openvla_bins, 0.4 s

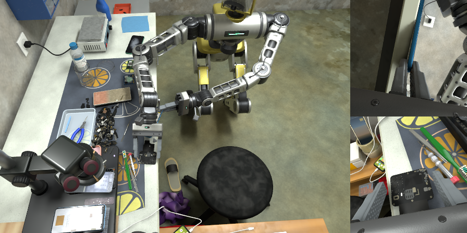R -106 146 933, -3 100 4, -100 -3 3, 76. L -58 -33 1082, -95 25 -21, 2 -59 -81, 7. Camera 858, -1 -59 -81

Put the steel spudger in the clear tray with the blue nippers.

110 90 122 138 136 137 151 133 127 130 129 128 128 88
